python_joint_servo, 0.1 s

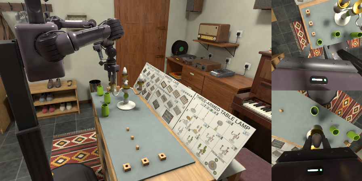R joints 105 5 -113 87 -69 15 -26, 468 27 276, 0 0 -100, -32 95 0, 33. L joints 121 63 -120 94 -76 14 88, 530 362 369, 17 -11 -98, -53 -85 0, 46. Torso joints 878. Base. Camera -22 -1033 714, 50 76 -41, 84 -55 1
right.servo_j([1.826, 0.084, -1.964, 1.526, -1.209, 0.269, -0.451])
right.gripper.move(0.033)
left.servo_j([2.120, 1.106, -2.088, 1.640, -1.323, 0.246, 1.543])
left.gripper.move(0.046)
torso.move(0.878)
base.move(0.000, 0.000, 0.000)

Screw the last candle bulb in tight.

right.servo_j([1.809, 0.084, -1.944, 1.519, -1.238, 0.246, -0.059])
right.gripper.move(0.000)
